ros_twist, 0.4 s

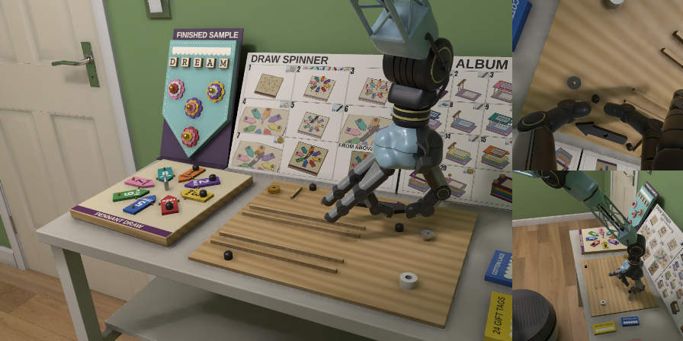R 677 -510 42, -2 7 -100, -32 95 7, 19, tips 0 -22 158, 30 124 157, 0 20 160, -30 125 157. Camera -135 -589 495, 84 36 -40, 36 -93 -8

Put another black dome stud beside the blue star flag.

twist: {linear: {x: 0.001, y: -0.002, z: -0.037}, angular: {x: 0.00, y: 0.00, z: 0.00}}
gripper: {position: 0.020}
thumb: {thumb_x: 0.000, thumb_y: 0.000, thumb_z: 0.000}
index: {index_x: 0.000, index_y: 0.000, index_z: 0.000}
middle: {middle_x: 0.000, middle_y: 0.000, middle_z: 0.000}
ring: {ring_x: 0.000, ring_y: 0.000, ring_z: 0.000}
